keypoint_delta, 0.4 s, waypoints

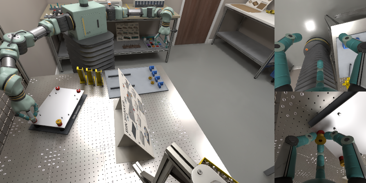R -510 676 481, 0 100 -1, 96 1 28, 21, tips 0 -18 146, 17 9 146, -16 10 146. L 251 588 1226, 1 100 0, 52 0 -86, 94, tips 0 55 146, 47 -27 147, -47 -27 147. Base. Camera 767, 4 69 72, 100 -6 0

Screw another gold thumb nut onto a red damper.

R503501499518501531478500473t500512494i482493491m515490492 L500500500498500503502500496i501500500m500500499 B500500500
